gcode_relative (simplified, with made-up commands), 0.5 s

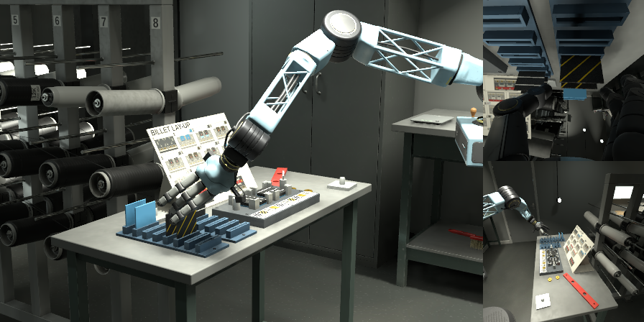R 897 318 967, 61 -33 -72, 46 89 -2, 90, tips 0 -33 176, 30 107 170, 0 81 178, -30 107 170. Base. Camera 391 2116 1509, 20 -95 -22, -98 -20 0

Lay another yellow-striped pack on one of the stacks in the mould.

G91 G1 X2.1 Y7.3 Z-51.9 A-0.6 B-0.7 C3.0 S90.1
